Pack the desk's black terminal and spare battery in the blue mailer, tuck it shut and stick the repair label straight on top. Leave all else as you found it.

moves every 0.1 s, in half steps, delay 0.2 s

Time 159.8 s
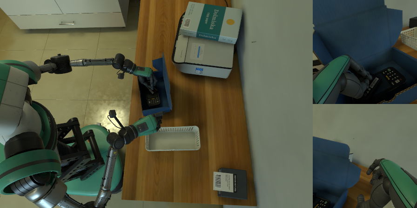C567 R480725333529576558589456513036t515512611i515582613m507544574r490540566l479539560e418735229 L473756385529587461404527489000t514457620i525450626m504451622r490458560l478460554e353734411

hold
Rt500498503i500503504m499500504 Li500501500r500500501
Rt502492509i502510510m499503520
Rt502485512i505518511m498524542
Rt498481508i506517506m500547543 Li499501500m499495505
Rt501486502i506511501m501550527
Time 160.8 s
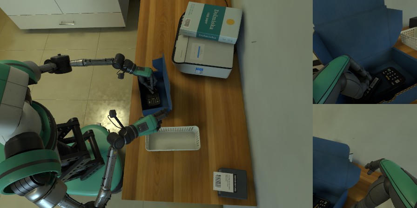C567 R480724333529576558589456513096t517490623i523606624m506598626r490540566l479539560e418735229 L473756385529587461404527489000t514458620i523451625m504451622r490458561l478460554e353734411

hold
Lt499501501
hold
Rt500501500i500499500m500499499 Lm499496505
R514500501499504494500t500502501m500499500 L496534502
R528496501498510484500t500503501i500499500m500497500 L496528502
R552496503499512476500t500503501 L496526502t499500500
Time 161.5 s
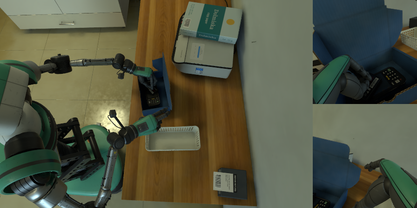C567 R480724333529576558589456513096t515488623i523603625m506606625r490540566l479539560e418735229 L473756385529587461404527489000t514459620i523451625m504452622r490458561l478460554e353734411

R574500508497512470500i501503499
R583510513496512465500 Lm500496503
R583520519496512463500t500502501i501505499m500499500e499524546
R574528526497510468500i500503499e499526552
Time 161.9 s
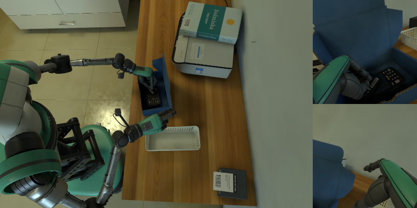C567 R491723333546571554581442507095t515491624i523598627m506603625r490540566l479539560e418738233 L473756385528588461404526489000t514459620i523451625m504451624r490458561l478460554e353733412

R563532531497508476500t500511502i500499500m500495500r500500499l500500499e496524558
R543530531497506486500t500502500i500499500m500497500r499500500l500499500e497518550
R523522527t500501499i500497500m500495500 Lm499497504
R503516524t500500499i500497499m500495500 Lt499499501
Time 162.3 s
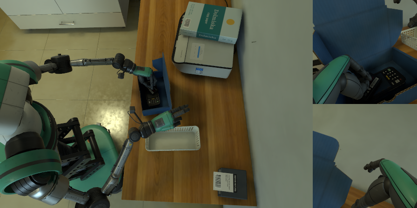C567 R507728338565559548566425504090t515496625i524600626m506601625r490540566l479539560e418743244 L473756385528588461404526489000t514459620i523451625m504451623r490458561l478460554e353734412

R489510527t500503500m500495500 Lm500497503
R477508526t500504500i500497500m500495500r501500500 Lm500497503
R467508525t500501500i500499500m500499500
R459508526503494506500t503510501i500494501m500495500r500500499l500501499
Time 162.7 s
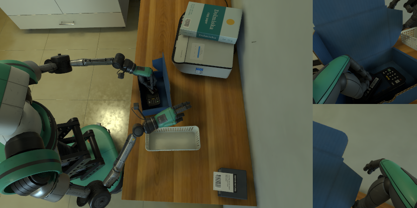C567 R508731343567557547564423503082t515498625i523596625m506595625r489540566l479539560e417745250 L473756385528588461404526489000t513459621i523451625m504452624r490458561l478460554e353734412

R453506529508488515500t505520500i500489501m500490499r500500497l501500497
R454504535512484521500t508525499i499486500m500487498l501500497
R459498542513482526500t508529496i499484499m500485498r500500497l501500497
R472490541513482526500t506493500i501499499m500501501r500500499l500500499
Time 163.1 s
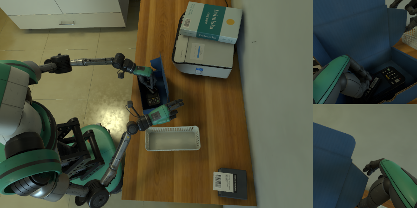C567 R500732348562560551567426504065t508509625i523589626m506588625r490540565l479539558e414747250 L473756386528588462404526489000t513459621i523451625m504452623r490458561l478460554e353733412

R484482539513482526500t505488501i501500500m500501502r500500502l500500502e532482505 Lt499500499
R494478536515482528500t506483501i501505500m500504501r500501503l500500502e538476506
R502478534515484528500t506491500i502503500m500498500r500500502l500500502e537476508
R505480529515484526500t505496500r500500502l500500502
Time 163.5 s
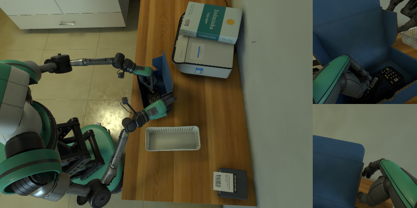C567 R493731356543564563579439508046t512518624i522577625m506581625r490540563l479539557e418745251 L473756386528588462404526489000t514459621i523451625m504451623r490458561l478460554e353734412

R508480521516484524500t501505500i502499500l500500501
R510482515514486522500t499519498i501493499m500494498r500501498l500501499 L496518496
R509486511512488517500t499529495i501489498m500489497r500500497l501500497 L496506498m499495504
R507492507509492513500t500525494i501490498m500490497r500500497l501500497 L496478498
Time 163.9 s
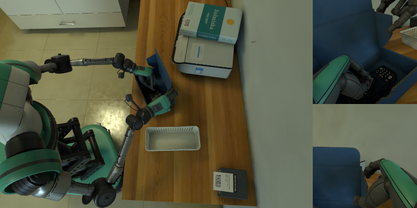C567 R493728362523563574588455511053t518511624i522578625m506579625r490540566l479539559e425740252 L473756386528588461404526489000t514460621i523451625m504453623r490458561l478460554e353734412

R504496504505494509500t501518494i500491498m500492498r500500497l501500497 L498444496
Rt500504499i500498500m500499500r500500497 L507412493500500496500t500498500i500502499m501500500
R500502498t500502501i500494500m500495501r499500497l500500498 L512400485501502492500t502485496i498507497m500508496
R498504498t499497503i500496501m500497502r499500497l500500498 L519400476503504488500t500508502i501498500m501500500r500501505l501501505
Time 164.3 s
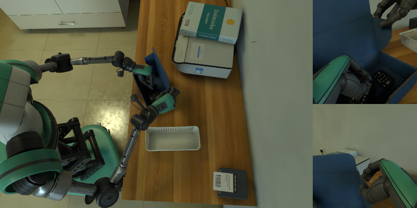C567 R494726364512560579592464514011t517540619i523566623m506567622r491540562l479539556e428737252 L472750385527588461404524489000t513459621i523451625m504448626r490458561l478460554e354732413

Ri500496500m500497501l500500498 L523402470505504486500t500507503
R498506500t500500501m500498500r500501497l500501498 L526402466506504485500t501506502m502498501r500501504
R496506500t500499501m500499500 L526404466506504485500i500499501l500500501
R494504499t500501500i500497500l500501499 L526404466506504485500t501499501m501500500
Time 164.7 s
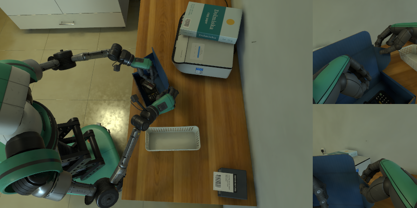C567 R494726363511560579592464514009t516539621i523563624m506564623r490540559l479540553e428737252 L476729380533587463406532492000t513462622i524451625m504449626r490459565l479461558e361727414

R494504499t500503498i500497499m500499499r500502499l500501499 L525404468506504485500
R494506499t500507497i499495498m500497498 L533410469504504484500
R492506501t501509496i499493498m500496498l500501499 L546422469504504484500t501497500m500501499e550460483
R494504501t501510496i499492498m500495499 L563450474503502490500t501497500
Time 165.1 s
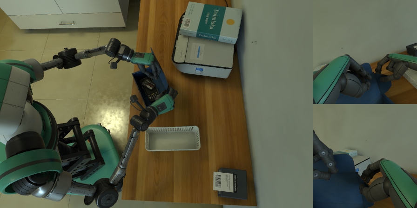C567 R493726363511560579592464514008t516540621i523562624m506562623r490541557l478541552e427738251 L482707373542584465410543496000t514463624i524450626m506448626r490460566l479461559e370721412

R494504499t501511495i499490497m500495498 L576482484503500494500t501496500
R496504500t501512494i499489496m500496498 L564512489t501497501
L537530490t501496499i499502499m500503499
Rt502515494i498484495m499493498 L513534493t502484493i497508496m500509495r500500498l500499498
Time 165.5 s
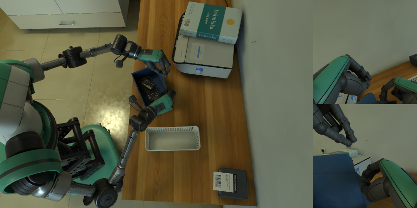C567 R492727363511560579592464514000t516544619i523561624m506557621r490542556l478542551e426738251 L495696368547582466413550499000t514460624i524450626m506449626r490460566l479461559e382713406

Rm499492498 L499530494t503478490i497511495m499512494r500500497l501500497
Rt502515494i497484495m500492498 L494518495t502483493i498508496m499508495r500500497l501499497
Rt502518492i497484494m500491497 Lt501493498i499504499m501504498r500500497l501499497
Ri497483494m500491496 Lt500501500i499500500m502499500r500500497
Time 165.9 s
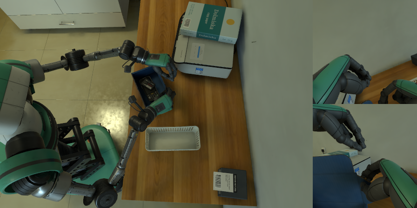C567 R491727363511560579592464514000t516545620i524559624m505555621r490542556l478542551e426738251 L500702366548581467414550499000t515456623i523451625m505451625r490460564l479461558e383714403

Rt502519491m499490496 Li500501499r500500497l500500498
Rt502520490i496482493m499490495 Lm499500500r500499498l500500498
Lt500499499l500500499
Ll500500501
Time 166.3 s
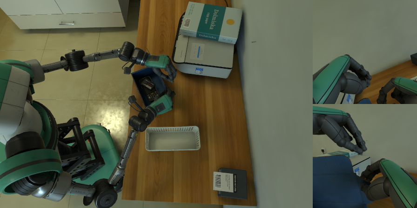C567 R491727363511560579592464514000t517544621i524558625m506555622r490542556l478542551e426738251 L499703366548581467414550499000t515458624i524450625m506450625r490460560l479460554e383715403

L498500500r499499501
Li499502500
hold
hold
Rt503518492i498485494 L496494502500494500500t500498500m501501500
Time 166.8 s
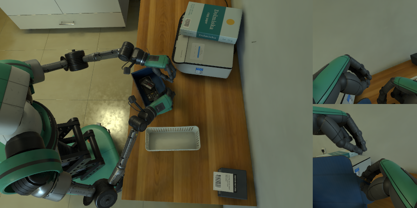C567 R491727363512560579592463514000t516544621i523558625m505554622r490542556l478542551e426738251 L499703366548581467414550499000t515458623i524450625m505450625r490458560l479460555e383715403

Rt501508497i499493498m500496498 L490486501500488500500i499502499m501501499
Rt500499500i499500500m500501500 L482476502500478500500
Ri499501500 L474468503500470502500
Rt500499500i500501500m500502500 L457468510500468502500
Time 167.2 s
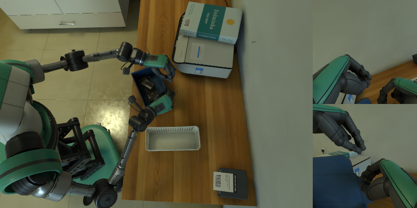C567 R491727363512560579592463514000t516544621i524558625m505554622r490542556l478542551e426738251 L498701366549581469414550495000t515458624i524450625m506451625r490458560l479460555e382716403

R502502498t499498500i500501499m500502500 L440476514500472502500
R508494485496500496500t499496500i500502499m500504500 L423494522499482506500
R513484469495500489500t498484502i500509500m500511502r500500503l501498504 L413510527497494508500
R512484465493500487500t498474503i500516500m501517503r500499504l500499503 L414528531497500510500
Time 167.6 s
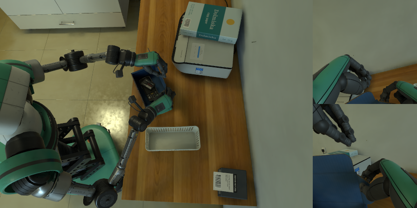C567 R491727363511560579592464514003t517542621i523562625m505557623r490542556l478542551e426738251 L489695368554582480416549476000t515458624i524450625m506450625r490458560l479460555e380718405

R506492464492500485500t498470502i500517500m501520502r500498507l500498505 L422544534497502512500
R502498464490500483500t500478501i500517500m501520501l500499503 L442564534497502514500e434522531
R504502462490502481500t500484500i500515500m501518500r500501503l500500503 L464582532496502516500e439520524
R506504466490502481500t500492500r500500502l501500502 L481592532496502518500m499501500
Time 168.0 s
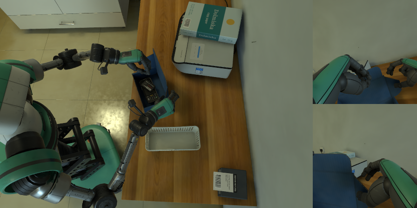C567 R494725356517563576589456516044t515517624i523578625m506574625r490541561l478540555e427736244 L471701375550584479414544473000t515458624i524450625m506450625r490458560l479460555e367724412

R505506472490502481500t500496500r500500502 L489596531496500518500
R508508483492502481500l500500502 L495596530494500515500m500501500
R511508493492502481500l500500502 L497594528494500515500
R516508500492502483500 L501594528494500515500
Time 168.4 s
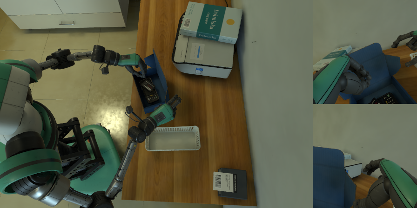C567 R495726348527565571582446519076t515501624i523592625m507592625r490541565l479539558e424735238 L465720382540589477410533472000t515458624i524450625m506450625r490458560l479460555e356728415

R520508504494502485500 L507594527492498517500
R521508506495504485500 L516592524490496517500
R521506506495504487500 L518584520490496515500
R519504506497502490500 L511564513495498512500
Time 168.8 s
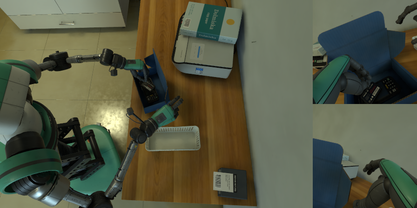C567 R499728348536565567574437521076t515501624i523592625m507592625r490541566l478539560e424736239 L466740388529592472407520470000t515458624i524450625m506450625r490458560l479460555e351732414

R517502510497502490500 L505544507497498506500m500502499
R515502510497502492500 L502536502
R515500510499502494500 L500534500
R515502510499502494500 L498536500t500498499
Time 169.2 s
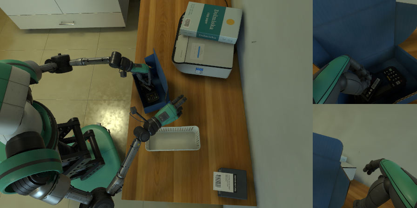C567 R503729349543563564569431522076t515501624i523592625m507592625r490541566l478539560e424738243 L468755390521592468406511468000t515458624i524450625m506450625r490458560l479460555e353734412

R517502512 L496542500m500499501
R513502511 L494542499t500492497i499504498m500501501
Lt502480492i497510496m499507498
R504504502 Lt504470485i495515493m499512495r500500498l500500499
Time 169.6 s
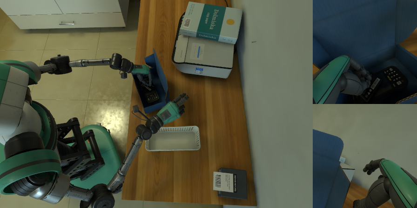C567 R506729351547562563566428522076t515501624i523592625m507592625r490541566l478539560e424738246 L469756390524592468406513467000t516459623i524450625m506452622r490458560l479460555e352734411

Lm499512495r500499497l500499498
L494538501
Lt503483490i494510495m500501503r500499498l500499498
R500498502 Lr500499498
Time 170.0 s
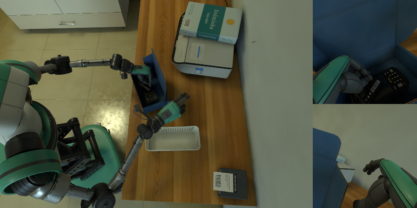C567 R507729352547562563566428521076t515501624i523592625m507592625r490541566l478539560e425739247 L469758390523592468406513467000t516446619i525454624m505462615r490458559l478459554e352735411

R500498502 Ll500500499
hold
hold
R484504502500502498500e488508495 L494534499
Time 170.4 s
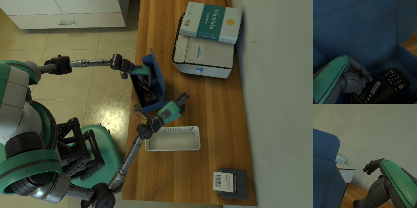C567 R507728352547562563566428521076t515501624i523592625m507592625r490541566l478539560e425739247 L469758390523592468406512467000t516445619i525454624m505462615r490457556l478458552e352735411

R467506505500502496500t500502500i500498500m500498500 L494538499l501500499
R468510517502504498500t500506501i500497501l500500499 Lt502491495i495506497m500497505r500499498l500499498
R477514532502504500500t500503500i500497500l501500500 Lt500498499i497503499m500494507
R476516538502502502500t500505500i500497500m500498500 Lt499506502i499500500m500490508r500499498l500499498
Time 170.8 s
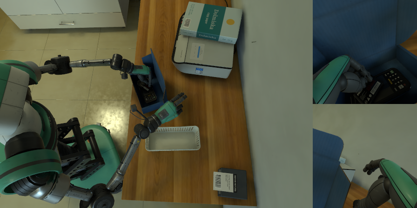C567 R503729352548561563565427521076t515502624i523592625m507592625r490541566l478539560e422740246 L469758390523592468406512467000t516445619i525455624m505463615r490457556l478459551e352735411

R472512537503498506500t501513500i500493500m500493500r500500498l500500498 Lt499511503i501498501m500488509l500499500
R468510537504490517500t501502500i500498500m500496500r500499500l500499500 Lt500505502i500501500m500490508r500501502l501501502
R470504537508484523500t501508500i500495500m500495500r500500499l500500499 Lt501493496i497507497m500495505r500502504l501502504
R476494536507482527500t501516498i500490500m500491499r500500498l500501498 Lt503482490i495512494m499500502r500501503l501501503
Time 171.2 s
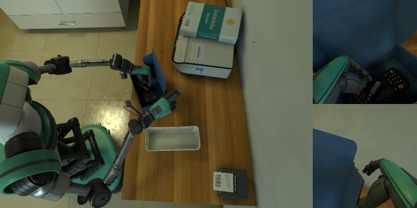C567 R496731358548560564567428518063t514509625i523587626m507588625r490541565l479539559e418745252 L469758390524592468406513467000t515447619i524453624m505462615r490456554l477457549e352735411

R482486536509482529500t503519497i500489499m500490498r500500497l501500497 Lr499500500l501500500
R492480535509482529500t505523495i499487498m499487497r500500497l501500498 L494540501t504483491i495513493m500500504
R500480534509482529500t504491501i501502500m500501501r500500502l500500502 Ll500500499
R505480531509484527500t504484503i502507501m500504502r500500502 Lm501499504
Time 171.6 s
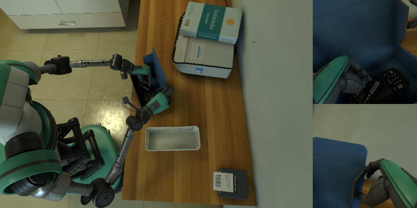C567 R490730365528564572577440523039t511523623i523576625m506578624r490540563l479540557e423741252 L469758390524592468406513467000t515447619i522453624m504463614r490457557l478459552e352735411

R510484523507486527500t505484503i502505501m500503502l500500502 Li496511494r500499499
R513492513507490525500t505492501i500499500r500500502l500500501
R513496509506492519500t504500500m500497500 Lt504487493i497510496m500498504r500499498l500499499
R509500509505494513500t503507500m500499500 Lt504495498i500507498m500494505r500499498l500499498
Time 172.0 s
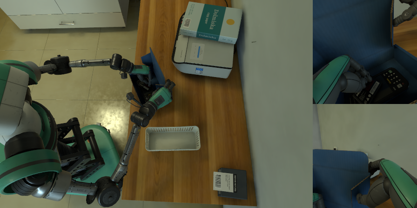C567 R489726371506563577584455530048t512515625i524578625m506577625r490540564l479540558e431734253 L469758391524592468406513467000t515445619i523453624m505463615r489457556l478459551e352735411

R505502509503496508500t503512499i500497500m500497499r500500499l500500499 Lt503503502i501502500m500490507r500499498
Rt503511499m500498499r500500498 Ll500499499
R504504504500500502500t503509499i500497500m500497500r500500498l500500498 Lt502492495i496509496m500496505r500501501l501500501
Rt503507499i500497500m500497500r499501498 Lt503484490i494513493m499500503
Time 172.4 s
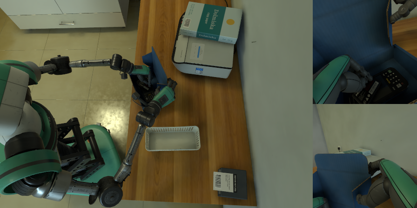C567 R490725372495560580587463533043t512517624i524575625m506575625r490540565l479540559e434731253 L469758390524592468406513467000t516446619i526452625m505463614r490456554l477458550e352735411

R502504504 Lm499500504l501501501
R500504502t503507499i500497499m500498499
R498506502i499497499m500498499 L494538503i498515493m501498505
R498506502t503507499i499496500m500498500 L490530501i500514493
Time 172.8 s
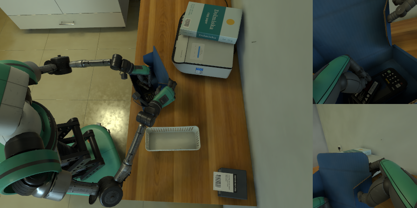C567 R490726372495560580587464533035t512522624i524573625m506571625r490541563l478540557e434731253 L469758390524592468406513467000t514448619i521452625m504464614r490457555l478458550e352735411

R498506502t503508499i499496500m500498500 L486516497
R498506502t503508499i500494499m500498500r500500499l501500499 L481488490i497512493e491492511
R498506500t502510499i500493499m500497500 L480454484m501498503
R494504497t501510498i499493499m500497499r500500499 L486416482500502496500
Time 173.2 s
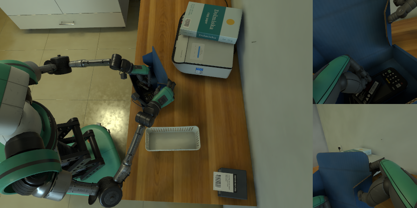C567 R489726372495560580587464533031t513524624i523572625m506569624r490541563l478540557e433732253 L468757390523592468406512467000t514447619i522454624m504464615r490457556l478458550e352735411

Rt501511498i499492499m500496499r500500499l500500499 L492404479503504490500t504482490
R496504498t501512497i499490498m500495499 L506402477505504486500t504483490m500500501
Rt501513497m500495499r500501499 L520406478506504483500
Rt501513496i499490498m500494499r500501499l500501499 L526406479508506481500t504487493i498510496m500499501r500499499
